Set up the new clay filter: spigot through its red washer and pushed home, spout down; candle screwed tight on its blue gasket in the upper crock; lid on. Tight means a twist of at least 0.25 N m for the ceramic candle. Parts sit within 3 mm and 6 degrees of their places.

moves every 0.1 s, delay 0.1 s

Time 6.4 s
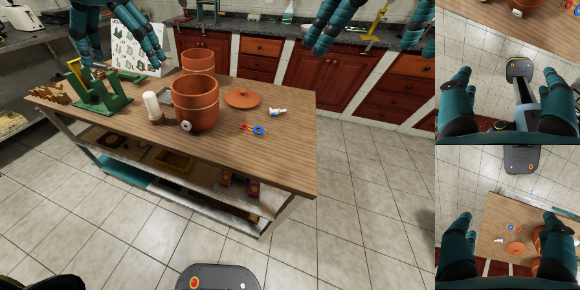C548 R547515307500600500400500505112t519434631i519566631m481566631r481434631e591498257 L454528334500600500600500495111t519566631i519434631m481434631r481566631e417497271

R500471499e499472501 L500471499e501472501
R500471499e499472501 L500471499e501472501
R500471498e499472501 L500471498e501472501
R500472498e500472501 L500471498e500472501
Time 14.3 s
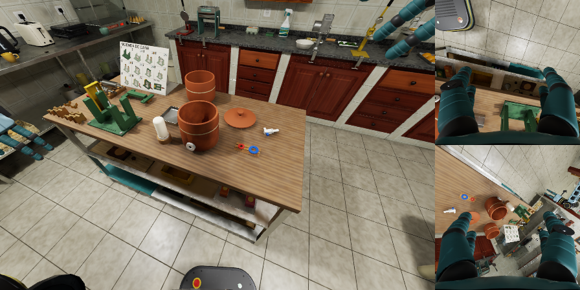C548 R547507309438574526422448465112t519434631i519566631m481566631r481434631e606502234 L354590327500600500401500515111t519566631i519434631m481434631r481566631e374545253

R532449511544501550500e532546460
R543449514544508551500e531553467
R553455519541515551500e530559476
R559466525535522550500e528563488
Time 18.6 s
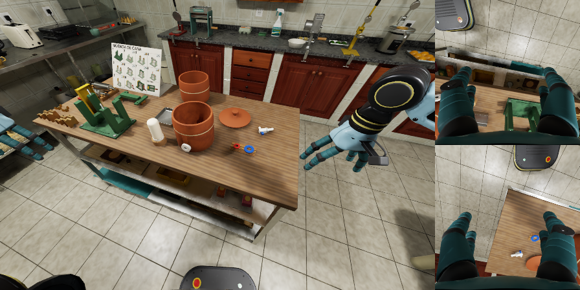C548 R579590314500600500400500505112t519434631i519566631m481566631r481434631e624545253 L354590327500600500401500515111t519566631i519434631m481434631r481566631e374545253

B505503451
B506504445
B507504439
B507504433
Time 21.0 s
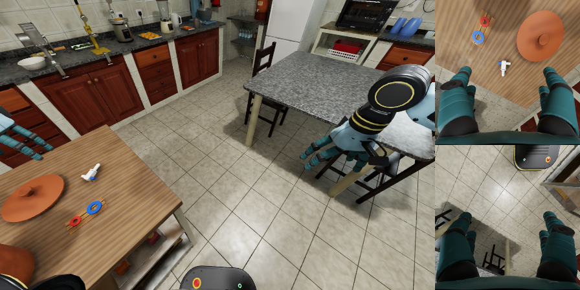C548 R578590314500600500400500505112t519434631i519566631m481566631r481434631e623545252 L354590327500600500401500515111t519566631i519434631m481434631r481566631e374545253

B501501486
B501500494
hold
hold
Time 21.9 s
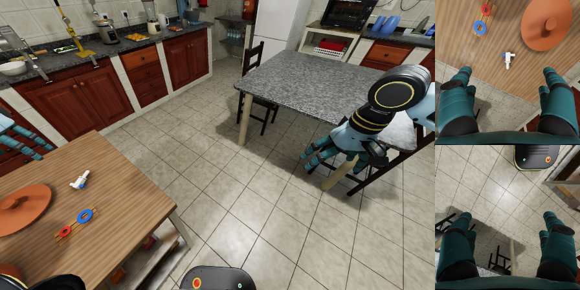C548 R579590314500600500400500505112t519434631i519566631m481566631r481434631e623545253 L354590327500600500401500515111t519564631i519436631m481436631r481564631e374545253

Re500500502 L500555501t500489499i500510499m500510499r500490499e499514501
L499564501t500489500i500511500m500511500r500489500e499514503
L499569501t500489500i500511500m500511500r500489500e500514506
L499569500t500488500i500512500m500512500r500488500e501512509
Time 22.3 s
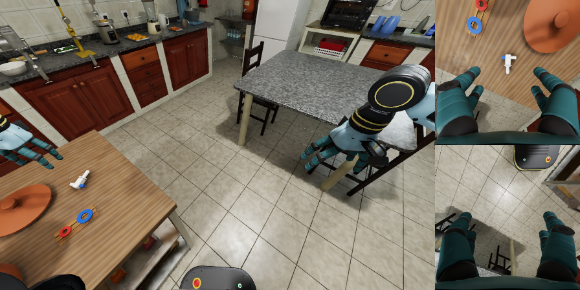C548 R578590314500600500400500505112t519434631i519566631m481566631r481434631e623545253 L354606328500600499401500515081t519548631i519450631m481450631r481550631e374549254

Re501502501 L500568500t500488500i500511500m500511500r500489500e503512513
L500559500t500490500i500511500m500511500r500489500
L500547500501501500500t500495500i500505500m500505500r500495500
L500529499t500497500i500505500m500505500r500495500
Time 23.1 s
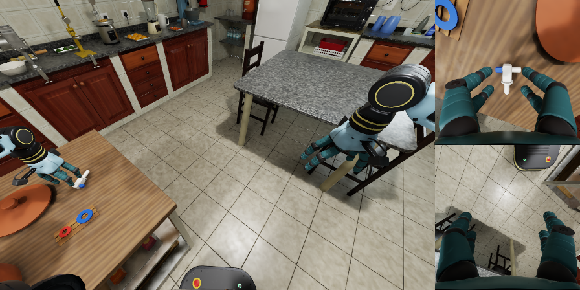C548 R579590314500600500400500505112t519434631i519566631m481566631r481434631e623546253 L354635328500600500401500515042t519529630i519470631m481470631r481530631e375553259

Lt500506501i500494501m500494501
Li500495501m500495501r500505501
hold
L501500500
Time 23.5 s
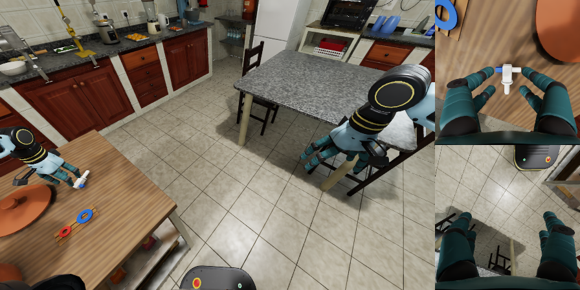C548 R579590314500600500400500505112t519434631i519566631m481566631r481434631e623546253 L354635328500600500401500515044t519531631i519470631m481470631r481530631e375554259

hold
hold
hold
hold
L500513500
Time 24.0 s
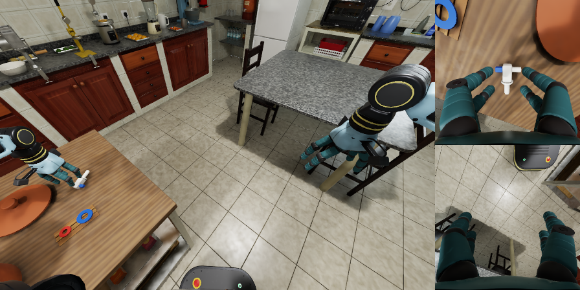C548 R578590314500600500400500505112t519434631i519566631m481566631r481434631e623546253 L354635328500600500401500515045t519531631i519469631m481469631r481531631e375554260

L500527500500501500500
L500536500
L500535499
L500525499
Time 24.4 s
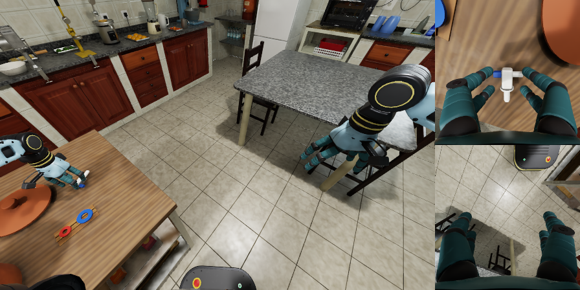C548 R579590314500600500400500505112t519434631i519566631m481566631r481434631e623546253 L354644329500600499401501516045t519531631i519469631m481469631r481531631e377555263

hold
L501504499501500501500
hold
hold
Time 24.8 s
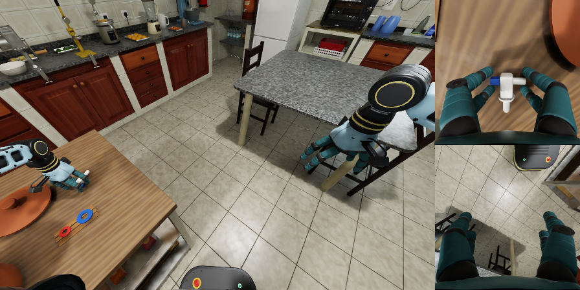C548 R578590314500600500400500505112t519434631i519566631m481566631r481434631e623546253 L354648329500600500401500516045t519531631i519469631m481469631r481531631e378557265

hold
L501499499500501500500
L501500499t500494500i500506500m500506500r500494500
Lt500488500i500512500m500512500r500488500
Lt500488500i500512500m500512500r500488500
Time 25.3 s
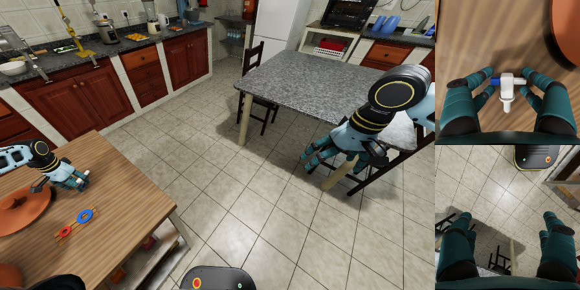C548 R578590314500600500400500505112t519434631i519566631m481566631r481434631e623546253 L354649329500600500401500517040t519528631i519471631m481471631r481529631e378557265

Lt500489500i500512500m500512500r500488500
Lt500495499i500508498m500508498r500491498
Lt500496500i500504500m500504500r500495500
Lt500496498i500507497m500509497r500491497
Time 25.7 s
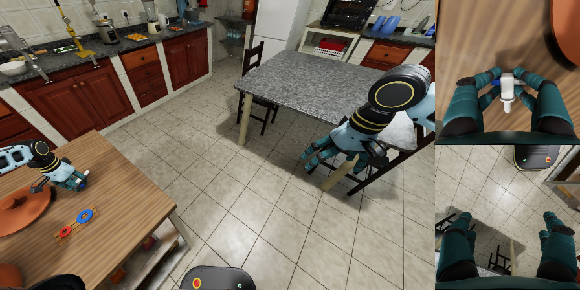C548 R578590314500600500400500505112t519434631i519566631m481566631r481434631e623546253 L354649329500600500402500517015t519516631i519484631m481482631r481518631e378557265

Lt500489496i500517493m500519492r500481492
Lt500484492i500525486m500528485r500471485
Lt500489495i500518491m500525488r500475488
R500500499t500506500i500494500m500494500r500506500 Lt500498499i500505498m500518492r500481492
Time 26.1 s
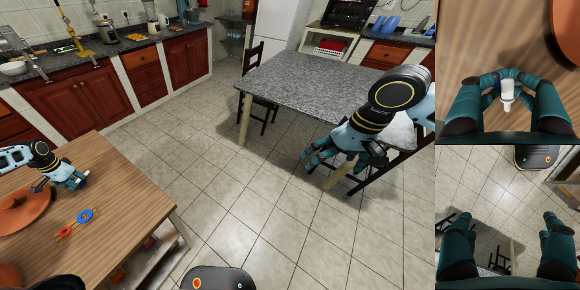C548 R578590314500600500400500505112t519434631i519566631m481566631r481434631e623546253 L354649329500600500402500517000t519507627i519496626m481484630r481516631e378557265

R497502503500496500500t500512500i500488500m500488500r500512500 L501496498i500504499m500517493r500482492
R493504507500492500500t500512500i500488500m500488500r500512500 L501491498t500499500i500503499r500483493
R487507513500485500500t500511500i500489500m500489500r500511500 L501478499m500516494
R482510517500480500500t500511500i500489500m500489500r500511500e490494523 L500464499
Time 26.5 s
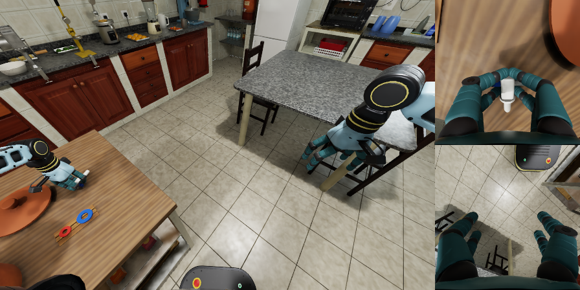C548 R577591316500600500400500500093t519446631i519555631m481555631r481445631e623545254 L354647328500600500401500517000t519508628i519496626m481484631r481517631e378557265

R478512520500477500500t500511500i500489500m500489500r500511500 L500450499i500502499m500515494r500484494
R477512522501476500500t500511500i500489500m500489500r500511500 L501440499i500504498m500517493r500482493
R477512522501475500500t500511500i500489500m500489500r500511500 L501432499t500497498i500505497m500518492r500481491
R477512523501475500500t500511500i500489500m500489500r500511500 L501429499t500496498i500507497m500520491r500480491
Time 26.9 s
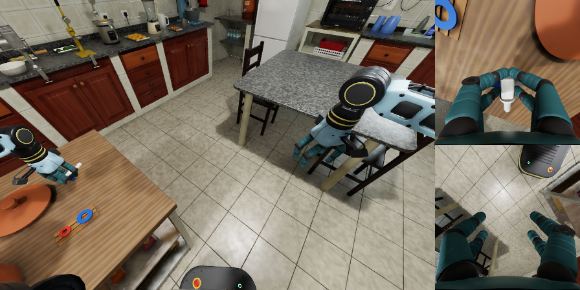C548 R570594322500600499403500475068t519459631i519543631m481543631r481457632e619544262 L354632329500600500402499517000t519508628i519496626m481484631r481516631e375554259

R477512523501475500500t500512500i500489500m500489500r500511500 L501427498i500506497
R476513523501475501500t500505500i500489500m500489500r500511500 L501427498t500495498i500508496m500522490r500478490
R476513523501475501500t500505500i500495500m500495500r500505500 L501427498i500509495r500477489
R476512523501475501500t500502499 L501429498
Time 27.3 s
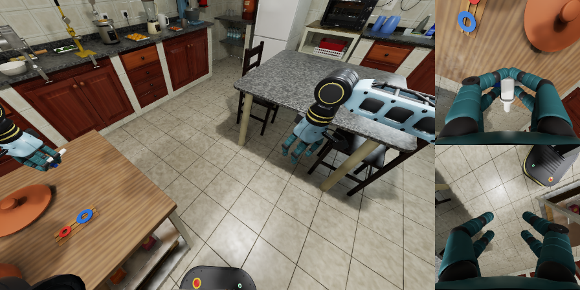C548 R563598330500600499413500450044t519470631i519531632m481531632r481469632e614544271 L354609329500600501401499517000t519508627i519496626m481484631r481516631e374551254

R477512523501475500500t500508498i500492498m500492498r500508498 L501438498
R477512523501475500500t500501500i500498500m500498500r500502500e476501525 L501451498i500508496
R477513523501475500500r500501500e475501524 L502469499r500478490
R477512523501475500500i500501500m500501500 L501483499
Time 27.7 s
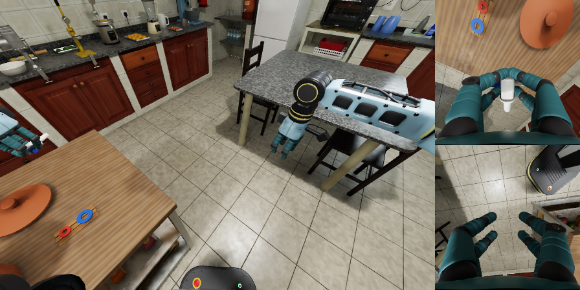C548 R555603338500600499430499428036t519475631i519526631m481526631r481474631e607545280 L354590328500600501401500517000t519508627i519496626m481484631r481516631e374549255

R477512523501475500500
R477512523501475500500
R477512523501475501500
R478512522501476501500 Lm500521490
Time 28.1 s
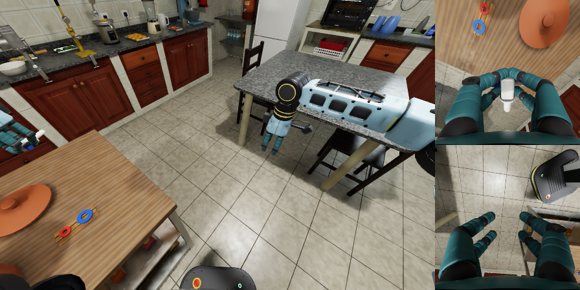C548 R548607346500600499453499412038t519473631i519527631m481527631r481472631e599546287 L354588328500600500401500517000t519508627i519496626m481484631r481516631e375548255

R481510519501479501500
R485508514501483500500
R490505508501489500500
hold
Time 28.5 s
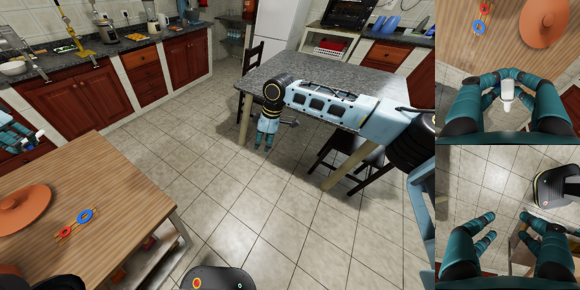C548 R542610352500600499474499404038t519473631i519527631m481527631r481472631e590549292 L354588328500600500401500517000t519508627i519496626m481484630r481516631e375548255

hold
hold
hold
hold
B500500503
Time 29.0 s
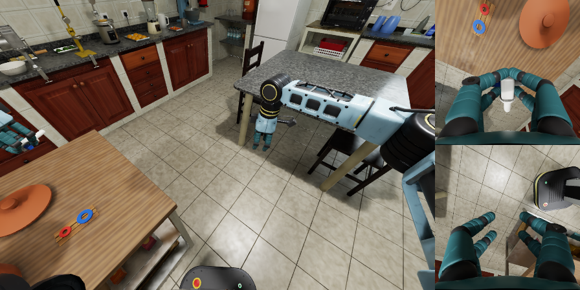C548 R541611352500600499477500403038t519473631i519527631m481527631r481472631e589549293 L354588328500600500401500517000t519508627i519496626m481484630r481516631e375548255

B498501512
B495501526
R500499498 B493502540
R500498497501500500500 B492502552
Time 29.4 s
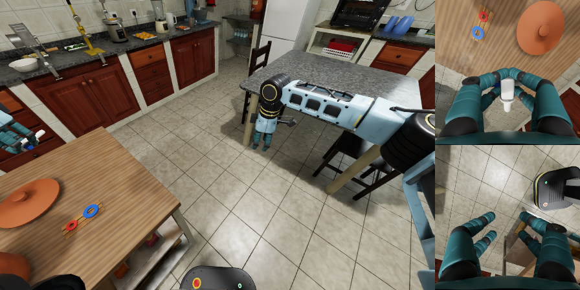C548 R540611352500600499477499403038t519473631i519527631m481527631r481472631e590549291 L354588328500600500401500517000t519508627i519496626m481484630r481516631e375548257

B490502562
B488502569
B487503574
B487503577
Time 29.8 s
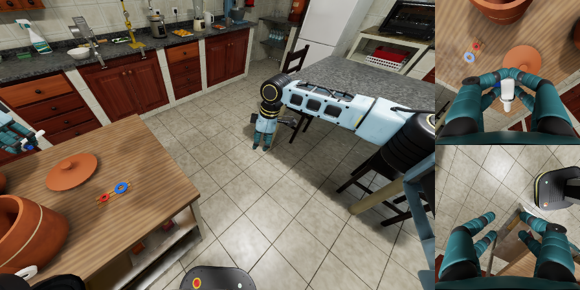C548 R541611352500600500477500403038t519473631i519527631m481527631r481472631e591549290 L354588328500600500401500517000t519508627i519496626m481484630r481516631e376548259

B488503576
B488503573
B489503567
B490502558
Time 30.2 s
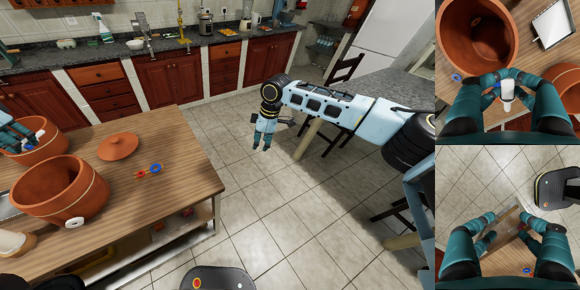C548 R541611352500600500477500403038t519473631i519527631m481527631r481472631e592549291 L354588328500600500401500517000t519508627i519496626m481484630r481516631e376548259

B492502547
B494502535
B497501521
B499501510
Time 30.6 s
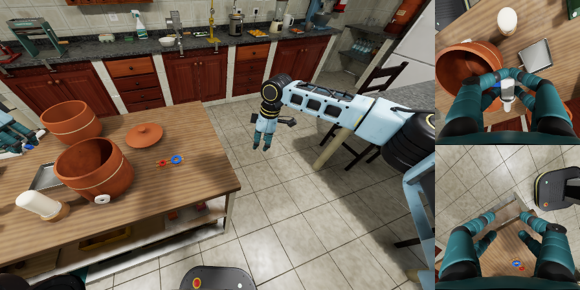C548 R541610353500600500477500403038t519473631i519527631m481527631r481472631e590549293 L354588328500600500401500517000t519508627i519496626m481484630r481516631e375548257

B501503510
B502507521
B503511536
B504516549
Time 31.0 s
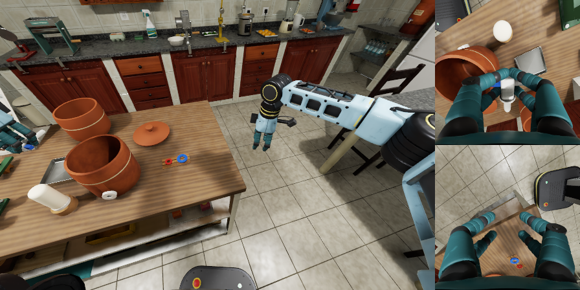C548 R540611352500600500477500403038t519473631i519527631m481527631r481472631e589549291 L354587328499600500402499517000t519508627i519496626m481484630r481516631e374548257

B506520560
B506523568
B506524574
B506524576
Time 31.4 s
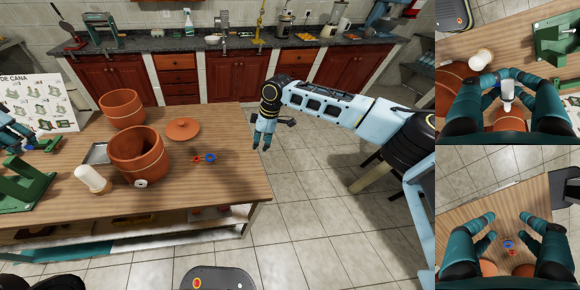C548 R541611352500600500477500403038t519473631i519527631m481527631r481472631e592549289 L354588328500600500401500517000t519508627i519496626m481484630r481516631e377548258

B506524575
B506523571
B505521565
B505518556
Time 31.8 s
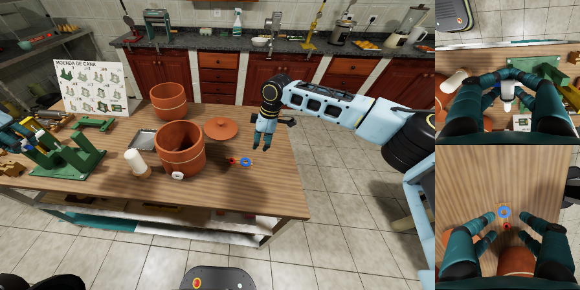C548 R541611352500600500477500403038t519473631i519527631m481527631r481472631e592549290 L354588328500600500401500517000t519508627i519496626m481484630r481516631e377548258

B504515545
B503511532
B501506517
hold
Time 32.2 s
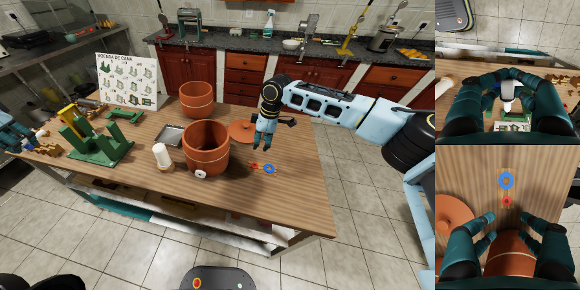C548 R541611352500600500477500403038t519473631i519527631m481527631r481472631e591549292 L354588328500600500401500517000t519508627i519496626m481484630r481516631e376548256

hold
R502500499
hold
hold
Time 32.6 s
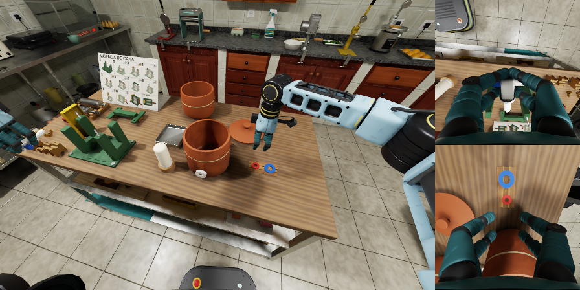C548 R541611353500600500477500403038t519473631i519527631m481527631r481472631e589549293 L354588328500600500402500517000t519508627i519496626m481484630r481516631e374548255

hold
hold
hold
R501517499
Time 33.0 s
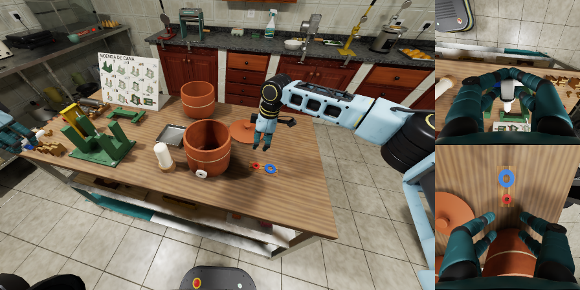C548 R541611353500600500477500403038t519473631i519527631m481527631r481472631e589549293 L354588328500600500401500517000t519508627i519496626m481484630r481516631e375548255

R500535500
R499550500
R499554501
R499556500
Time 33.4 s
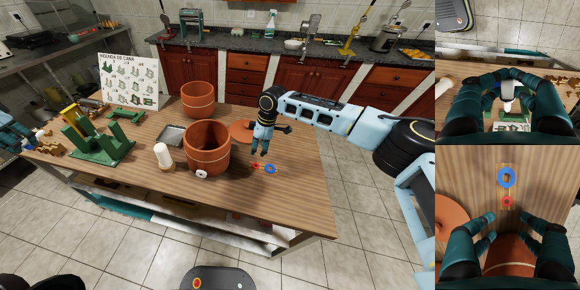C548 R540621353500600500477500403038t519473631i519527631m481527631r481472631e588553293 L354588328500600500401500517000t519508627i519496626m481484630r481516631e375548255

R500553500e489523502
R500539499
hold
hold
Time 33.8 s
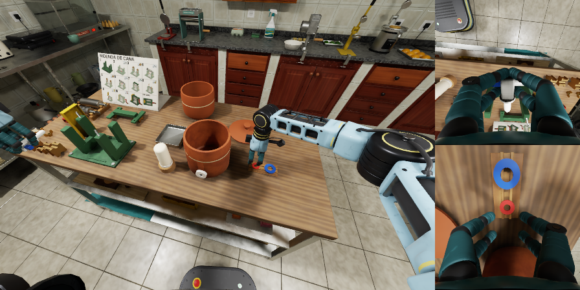C548 R540637353500600499477500403038t519473631i519527631m481527631r481472631e585561294 L354588328500600500401500517000t519508627i519496626m481484630r481516631e375548255

hold
hold
R501500499
R501506499
R500517499500501500500
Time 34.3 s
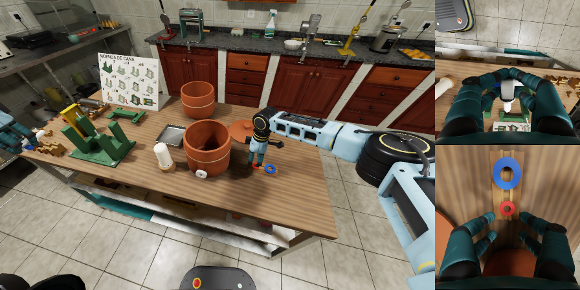C548 R540638353500600500477500403038t519473631i519527631m481527631r481472631e585562294 L354588328500600500401500517000t519508627i519496626m481484630r481516631e375548255

R500525499
R500527499
R500524499
R500518499
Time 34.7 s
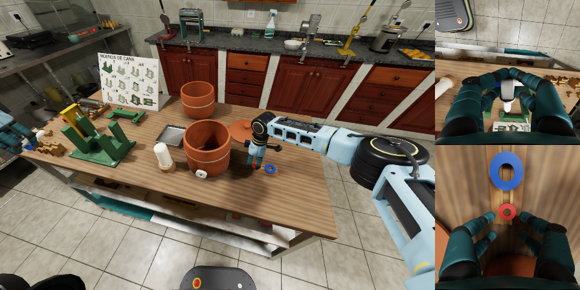C548 R540645353500600500476500403038t519473631i519527631m481527631r481472631e583565294 L354588328500600500401500517000t519508627i519496626m481484630r481516631e375548255

R501512499
R501506499
hold
R501502499500500501500t500499500
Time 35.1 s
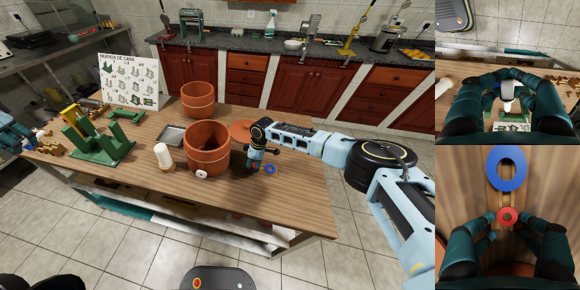C548 R540649354500600500476500403038t519473631i519527631m481527631r481472631e581568294 L354588328500600500401500517000t519508627i519496626m481484630r481516631e375548255

hold
hold
R502501498
R502501497t500503500i500495500m500496500r500505499
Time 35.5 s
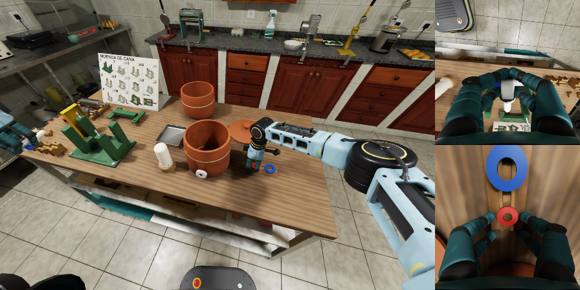C548 R540649354500600500476500403038t519474631i519527631m481527631r481472631e581568295 L354588328500600500401500517000t519508627i519496626m481484630r481516631e375548256

Rt500502500i500495499m500495499r500506499
Rt500506499i500491498m500491498r500510498
hold
hold
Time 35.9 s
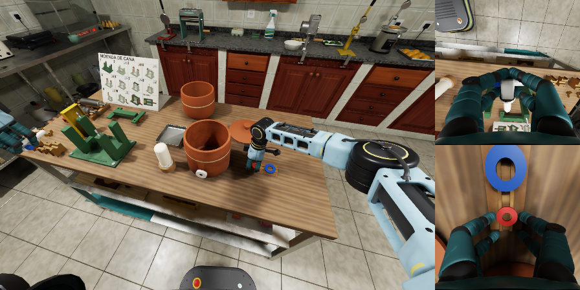C548 R540649353500600500476500403033t519476630i519525631m481524630r481479630e582568294 L354588328500600500401500517000t519508627i519496626m481484630r481516631e375548256

hold
Rt500502500i500495499m500499500r500500499
hold
Rt500505500i500491499m500497500r500503500
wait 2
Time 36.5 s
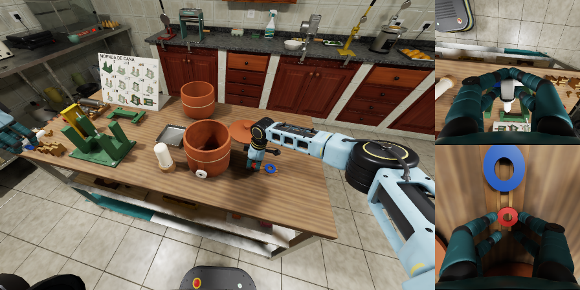C548 R540649353500600500476500403030t519477630i519524631m481518629r481483629e582568294 L354588328500600500401500517000t519508627i519496626m481484630r481516631e375548256

R502498499 L510500499501503498500
R502493499t500503499i500493498m500501500r500499500 L520502500501507496500
R501479499t500502500i500495499m500503501r500497501 L534503500502513494500
R499464498500502501500t500501500i500497499m500504501r500496501e508481501 L544504499503517492500
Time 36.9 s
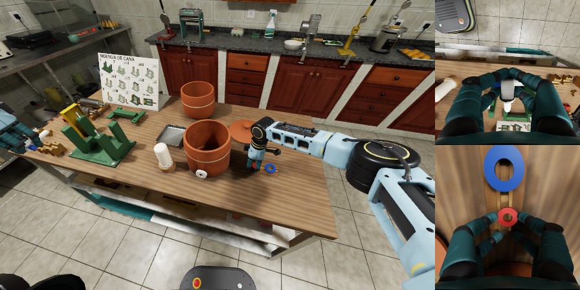C548 R540648353500600500476500403029t519477631i519523631m481516629r481484629e582568294 L357589328502600501402502521000t519508627i519496626m481484630r481516631e375548255

R494454496499507504500t500499500i500501500m500507502r500494502e510479500 L551505499504520490500
R490451494497513507500r500495501e510479499 L554506499504521489500
R485451493496517510500 L556506500503521488500
R483453492495520511500t500502500i500497500m500499500r500500499 L556506500503521488500
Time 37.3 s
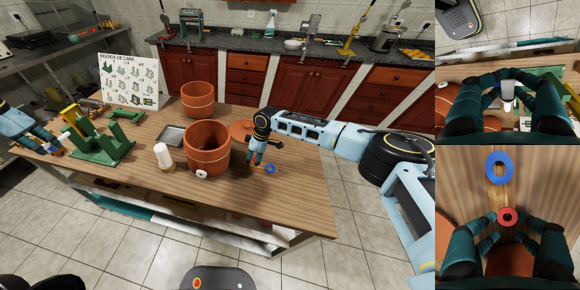C548 R538634352495600499468498405032t519476631i519524631m481522631r481479631e586561294 L373591329512599503410510542000t519508627i519496626m481484630r481516631e374550252

R481455492495521512500t500505499i500493498m500495498r500505498 L557506500503522488500
R481456492495521513500t500506499i500491498m500492498r500507498 L557506500504522488500
R481456491495522513500 L557506500504522488500
R481456491495522513500t500504499i500494499m500498500r500502500e509489496 L557506500505521488500
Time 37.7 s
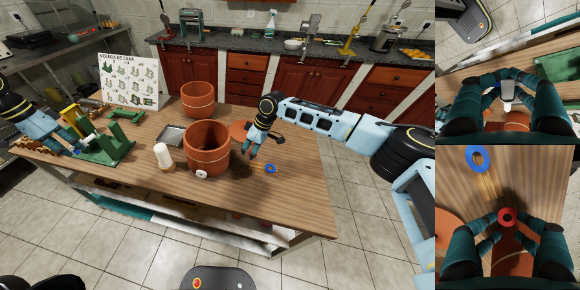C548 R531620350482598497448488415029t519477631i519523631m481518630r481483629e589557293 L391593329525597501424518562000t519508627i519496626m481484630r481516631e374550252

R481456491495522513500t500502499i500496499m500502501r500498501e508487497 L557507500506521488500
R481456491495521513500t500501499i500497499m500504501r500496501 L557507500507521488500
R480458491494521513500t500501500i500498499m500504501r500496501 L557507500508521488500
R478459490494521513500t500501500i500499500m500504501r500497501 L557506500509520488500
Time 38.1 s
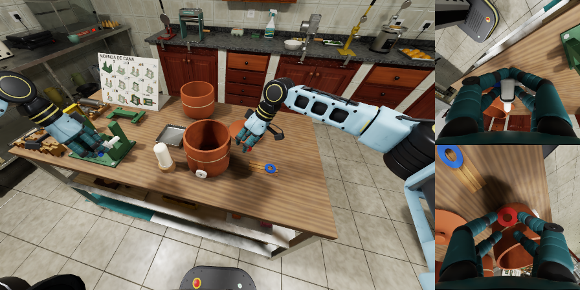C548 R524606348468595499432476431030t519477631i519523631m481518630r481482630e593553291 L409595329536593500443522579000t519508627i519496626m481484630r481516631e374550254

R475463489493521513500i500498499m500502500 L556506500510519488500
R472466488492520513500t500503500i500496500m500500499r500501500 L556507500511519488500
R469471487491519513500t500503499i500495499m500498499 L556507500512519488500
R465475486490519513500e498500500 L557507500512518487500e505498515
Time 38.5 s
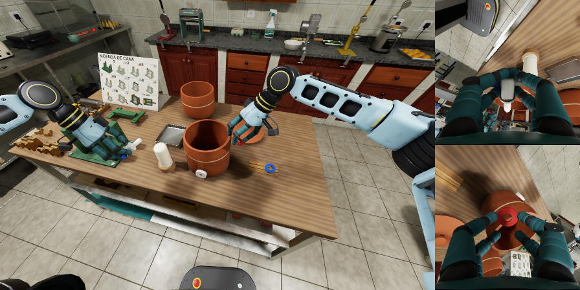C548 R516594345455589501422461451030t519477631i519523631m481520630r481480630e594551290 L427598330548588500464519591000t519508627i519496626m481484630r481516631e375550257

R462479485489518513500i500496499m500499500e494497503 L556507500512518487500e507497517
R460482485488518513500t500502500i500497499m500501501r500499500e494497503 L557506501512518488500
R460483484488518513500 L556506501512518488500
R459484484487518514500 L555506500511518488500
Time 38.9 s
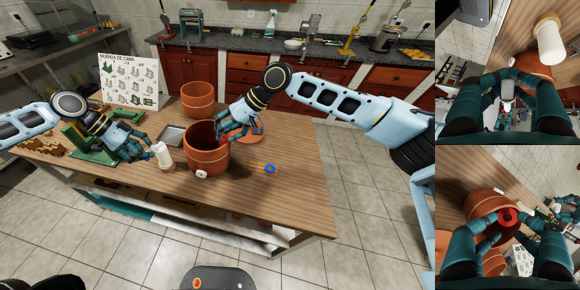C548 R503588341444583501420446472030t519477631i519523631m481520630r481481630e593550291 L445600330559581500485511598000t519508627i519496626m481484630r481516631e376550261

R459484483488518514500 L548506500510516490500
R459486484488517513500i500498500 L538505500508512492500
R461495487491514511500t500501500m500501500 L524502500506508495500
R464504491493509508500r500499500e484505508
